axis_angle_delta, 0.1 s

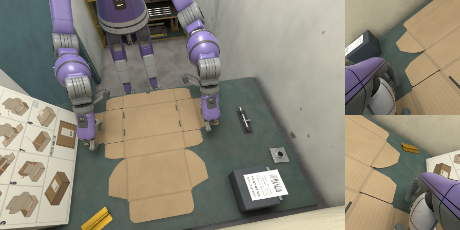R 599 -190 893, -10 3 -99, 95 -29 -10, 31, tips 16 15 109, 16 78 109, 6 44 74, -10 40 66. L 633 234 895, -11 1 -99, -99 8 11, 30, tips 16 -16 109, 16 -78 109, 6 -44 74, -10 -40 66. Base. Camera 977 33 1557, -52 11 -85, 24 97 -3

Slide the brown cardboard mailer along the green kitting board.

right position: 0.3 0.0 -1.1; rotation: 0.21 -0.98 0.05 0.2; gripper: 2.7; thumb: 0.0 0.4 -0.1; index: 0.0 -0.4 -0.2; middle: 0.0 0.0 -0.1; ring: 0.0 0.0 -0.1
left position: 0.3 0.2 -1.2; rotation: -0.73 -0.40 -0.56 0.3; gripper: 2.7; thumb: 0.0 -0.3 -0.1; index: 0.0 0.3 -0.2; middle: -0.1 0.0 0.0; ring: 0.0 -0.1 0.0
base: 0.0 0.0 0.0
